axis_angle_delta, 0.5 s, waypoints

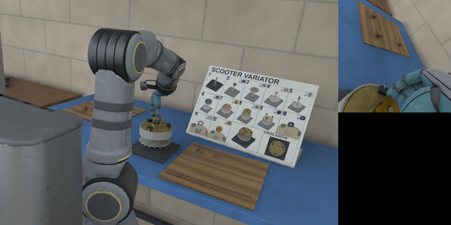R 468 124 130, 0 -1 -100, 77 64 -1, 36, tips 13 16 105, 21 64 106, 5 64 106. Base. Camera -340 -296 456, 86 40 -32, 45 -89 9

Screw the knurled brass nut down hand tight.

position: 0.2 -0.1 -0.1; rotation: 0.01 0.00 1.00 66.1; gripper: 3.5; thumb: -0.1 -0.1 0.0; index: -0.1 0.0 0.0; middle: 0.1 -0.1 -0.1
base: 0.0 0.0 0.0
